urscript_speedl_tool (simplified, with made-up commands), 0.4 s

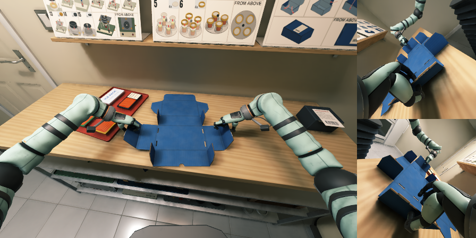R 201 460 374, -17 99 1, -98 -17 10, 28, tips 13 11 90, 13 67 91, 5 36 62. L -204 463 370, 17 99 2, -98 17 -11, 1, tips 15 -29 89, 16 -49 89, 6 -37 53. Base. Head 0 39. Camera 512, 0 72 70, 100 0 0

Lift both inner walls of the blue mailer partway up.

right: speedl(in_tool([-0.016, 0.009, -0.139, 0.10, -0.01, 0.05]), a=5)
right: rq_move(164)
right: set_thumb([0.000, -0.003, 0.001])
right: set_index([0.000, 0.000, 0.000])
right: set_middle([0.000, 0.000, 0.000])
left: speedl(in_tool([0.008, 0.002, -0.001, 0.00, -0.01, -0.03]), a=5)
left: rq_move(242)
left: set_thumb([0.000, 0.010, 0.004])
left: set_index([0.000, 0.012, 0.005])
left: set_middle([0.000, 0.001, 0.013])
set_base([0.000, 0.000, 0.000])
set_head([0.00, 0.00])
